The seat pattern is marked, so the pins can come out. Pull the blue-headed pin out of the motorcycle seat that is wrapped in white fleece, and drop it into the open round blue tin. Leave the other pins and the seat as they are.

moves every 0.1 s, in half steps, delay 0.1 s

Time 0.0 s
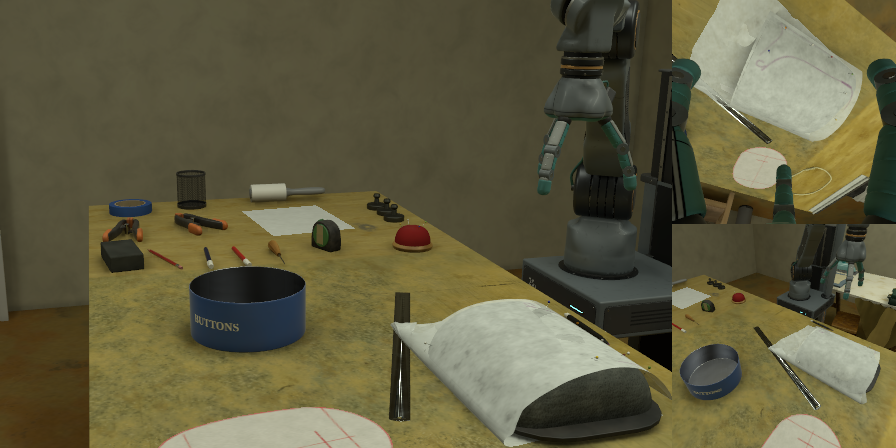C515 R590560549500600500528500404142t500418647i571541647m429541647e621506620

R499498503
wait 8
R499500503t500501500i499500500m501500500
R501516506499500503500t500512500i490494500m510494500
R500534509498500505500
R500558513497500508500t500510499i491495499m509495499
R499578516496500511500t500507499i491495499m509495499
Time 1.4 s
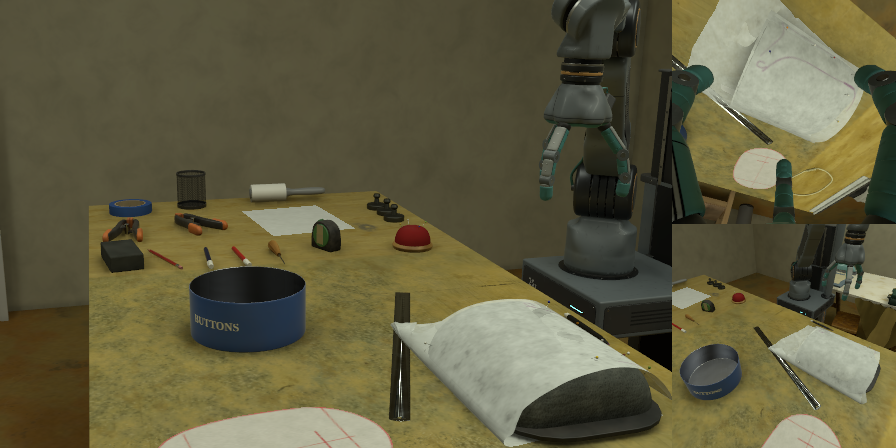C515 R590564550498600500528500404124t500430647i560535647m440535647e622505622

R499598521495500513500t500506500i490495500m510495500
R500610522494500514500t500505500i490494500m510494500
R500608522494500514500t500506500i489494500m511494500
R499600521495500513500t500507500i490494500m510494500
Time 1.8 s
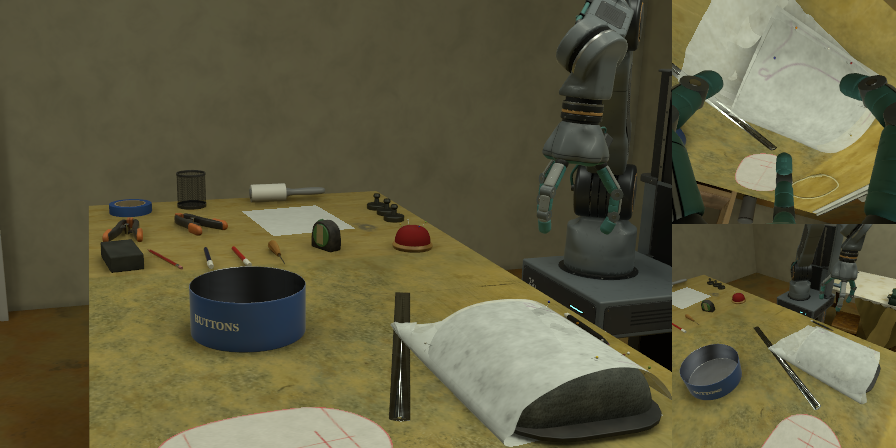C515 R589581552490600497528500404101t500438646i549528647m451528647e625503625

R499582516496500511500t500508500i490494500m510494500
R500564513495500509500t500508500i490494497m510494497
R500538509t500509500i496497500m504497500
R501518506t500509500i496498497m504498497
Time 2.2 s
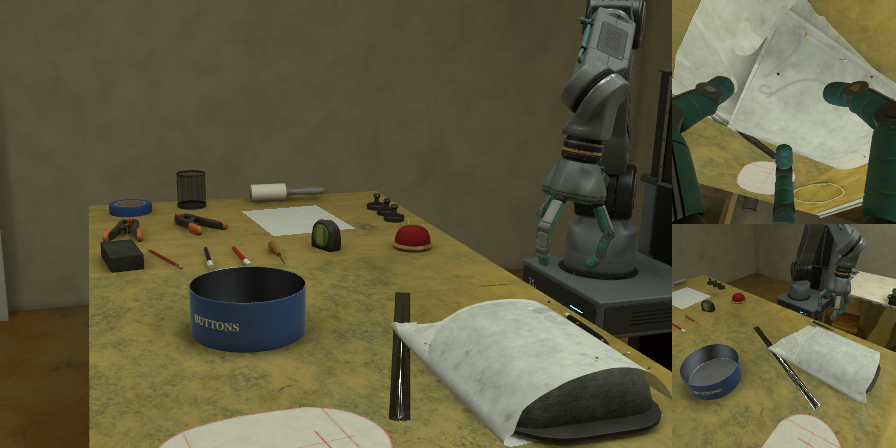C515 R589593554485599495528500404077t500448646i537522645m463522645e626502626

Rt500510498
R499500503t500503500i493496497m507496497
Rt500511499i485491495m515491495
Rt500503498i501500500m499500500
